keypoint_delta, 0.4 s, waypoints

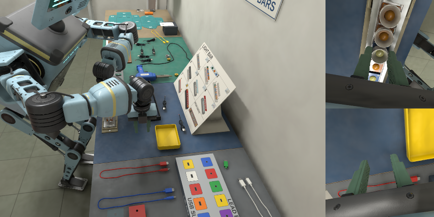R -57 678 636, 0 100 0, 99 0 16, 38. L -235 724 824, 0 100 0, -99 0 -16, 27. Base. Camera 770, 3 66 75, 100 -4 0

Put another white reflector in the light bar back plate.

R500500500 L500501500489500498511500502 B500500500
